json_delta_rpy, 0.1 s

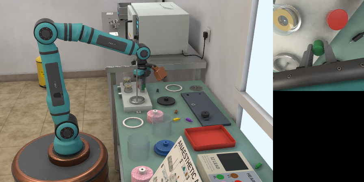R 509 172 70, 1 0 -100, 53 85 0, 26. Base. Camera 685 -1605 849, -11 90 -41, 99 11 -1

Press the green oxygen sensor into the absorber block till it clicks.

{"arm": {"grip": 0.17}}
